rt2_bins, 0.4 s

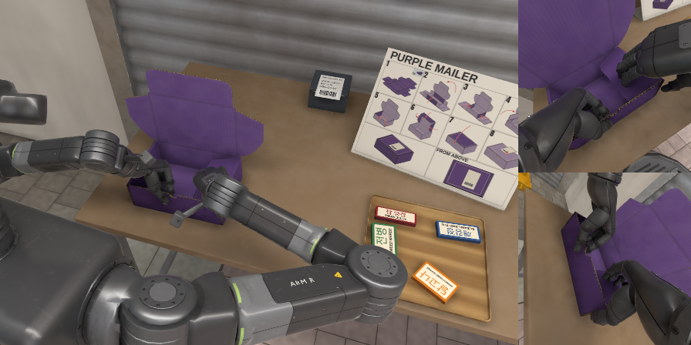R 430 -92 851, 26 1 -97, 62 76 17, 69, tips 14 6 124, 21 88 125, 5 92 125, -12 87 121, -27 89 109. L 406 21 840, -17 -31 -93, -98 7 16, 0, tips 16 -40 124, 21 -52 125, 5 -52 124, -12 -50 120, -28 -50 110. Base. Camera -135 -420 1651, 64 23 -74, 35 -94 1

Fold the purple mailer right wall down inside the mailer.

0 134 121 129 133 143 184 77 128 128 128 128 128 128 127 126 128 128 128 128 128 128 128 128 128 128 128 128 128 255 128 128 128 128 128 128 128 128 128 128 128 128 128 128 128 128 128 128
